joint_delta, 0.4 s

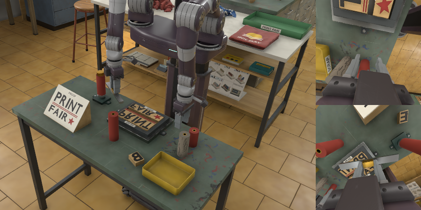R joints -18 16 59 91 -2 15 47, 353 -96 169, -1 -1 -100, -45 -89 1, 31. L joints 10 43 43 112 0 -18 -100, 278 227 86, 0 0 -100, -100 1 0, 49. Torso joints 842. Base. Camera 1274 763 937, -69 -46 -56, -59 81 5

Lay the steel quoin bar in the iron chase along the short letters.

R272583551478482387517469 B500500500
